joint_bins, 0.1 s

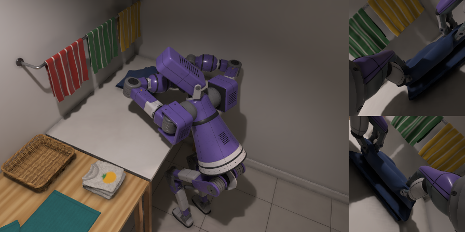R joints 115 71 -80 113 74 -25 2, 601 -196 897, 47 20 -86, 61 63 48, 0, tips 25 42 122, 23 60 127, 5 54 125, -12 49 122. L joints 134 8 -100 117 35 -115 110, 531 -27 896, 47 20 -86, -85 -17 -50, 2, tips 18 -39 124, 23 -57 127, 5 -56 126, -13 -50 122. Torso joints 266. Base. Camera -624 902 2032, 51 -52 -69, -67 -74 5

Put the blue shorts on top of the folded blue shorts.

128 129 127 129 130 128 127 0 128 128 128 128 128 128 128 128 128 128 128 128 128 127 126 129 129 128 130 0 128 128 128 128 128 128 128 128 128 128 128 128 128 128 128 128
